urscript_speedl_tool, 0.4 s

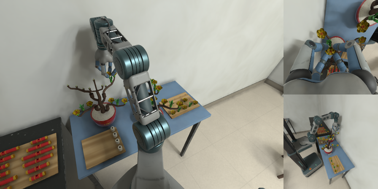R -192 462 658, -3 100 6, -14 5 -99, 26, tips 0 -23 156, 23 0 156, 0 23 156, -22 0 156. Base. Head -45 44. Camera 790, 0 69 72, 100 0 0

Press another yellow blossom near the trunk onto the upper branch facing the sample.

speedl(in_tool([-0.054, 0.041, 0.055, -0.30, 0.27, -0.15]), a=5)
rq_move(236)
set_thumb([0.000, 0.000, 0.000])
set_index([0.000, 0.000, 0.000])
set_middle([0.000, 0.000, 0.000])
set_ring([0.000, 0.000, 0.000])
set_base([0.000, 0.000, 0.000])
set_head([0.00, 0.00])
